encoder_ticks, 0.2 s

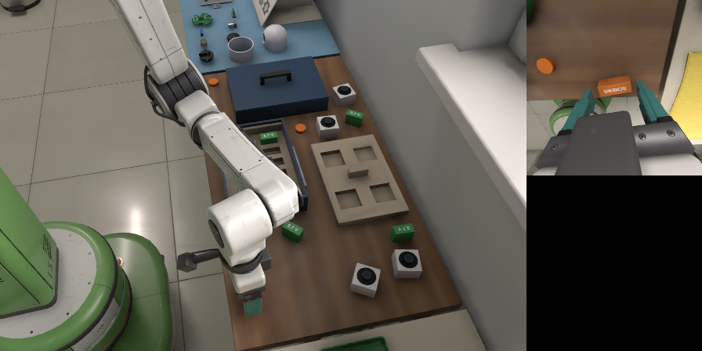R joints -47 12 117 105 -11 -99 -78, 442 -312 46, 0 0 -100, 10 -99 0, 70. Torso joints 598. Base. Camera 404 -672 832, 13 61 -78, 97 -24 -2
1513,2181,3377,3243,1928,916,1161,70,598,0,0,2048

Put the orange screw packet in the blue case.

1515,2182,3376,3222,1928,938,1164,70,598,0,0,2048
